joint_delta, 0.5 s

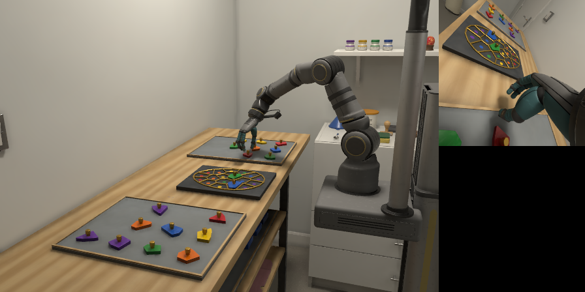R joints 15 22 -15 98 49 68 -109, 475 -90 66, 1 3 -100, 53 85 2, 33, tips 12 17 104, 20 62 105, 6 62 105. Torso joints 526. Base. Camera 29 1360 512, 35 -90 -28, -93 -36 -2

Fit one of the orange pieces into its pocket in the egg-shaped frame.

R646683468239515608497501t500500500i500499500m500500500 B500500500
